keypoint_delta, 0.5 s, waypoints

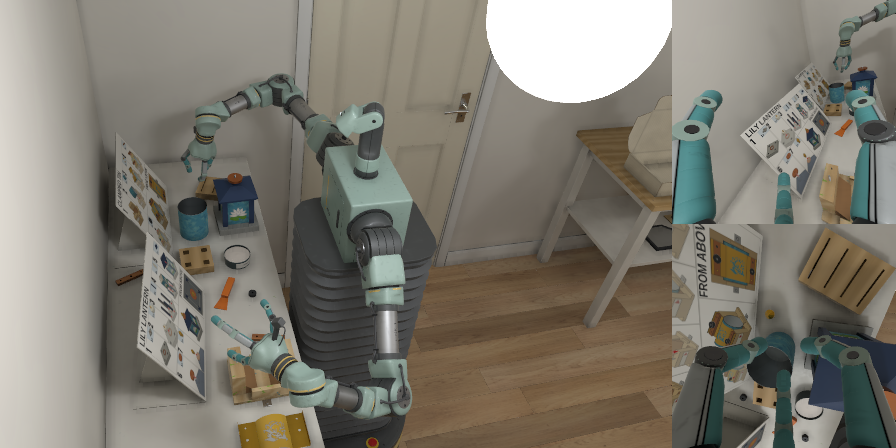R -367 1283 1728, -20 98 9, 97 21 -10, 44, tips 0 -30 147, 26 15 146, -26 14 146. L -129 1123 921, -70 7 71, 68 -22 70, 142, tips 0 82 147, 71 -41 147, -71 -41 147. Base. Camera 1491, 6 65 76, 100 -9 0

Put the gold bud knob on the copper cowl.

R401606515557519514539492441t500500500i501500500m499500500 L499500500500500500500501500 B500500500
